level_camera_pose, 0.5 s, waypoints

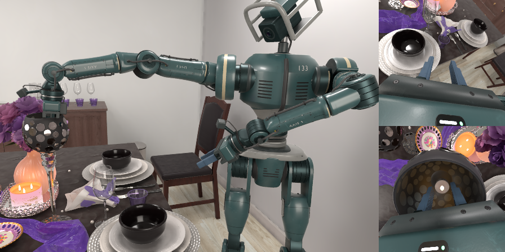R -445 265 883, -11 99 -4, -42 -1 91, 41. L 55 338 884, -75 59 29, 30 -9 95, 39. Camera 591, 1 24 97, 100 -3 0
R389566471489599496458499591041 L514584471425559529530491595039

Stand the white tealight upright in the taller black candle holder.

R388562471489599496458499591042 L514585471
